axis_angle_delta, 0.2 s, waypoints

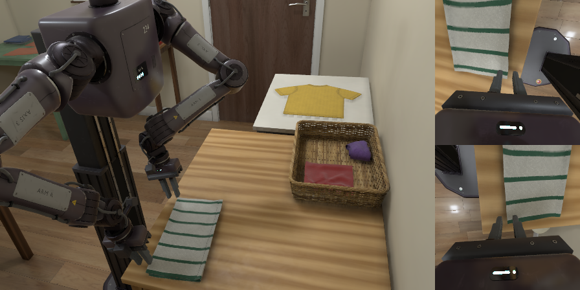R 176 -278 40, 22 16 -96, 96 11 24, 22. L 144 -3 40, 25 -11 -96, -97 -11 -24, 22. Base. Camera 621 -813 820, -29 79 -54, 95 30 -8

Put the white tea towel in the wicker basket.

right position: 4.3 2.4 3.4; rotation: -0.24 0.97 -0.05 11.3; gripper: 4.9
left position: 4.8 -1.3 3.5; rotation: 0.04 1.00 0.00 11.0; gripper: 5.0
base: 0.0 0.0 0.0
